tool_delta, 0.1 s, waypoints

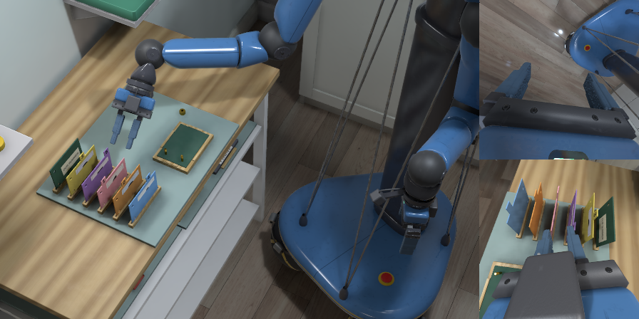R -292 1488 1246, -32 61 -73, -95 -24 21, 28. L 368 1501 996, -3 100 -1, 11 1 99, 94. Base. Camera 1607, 0 78 62, 100 0 0

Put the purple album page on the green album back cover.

R478514500495502527500 L500500500 B500500500
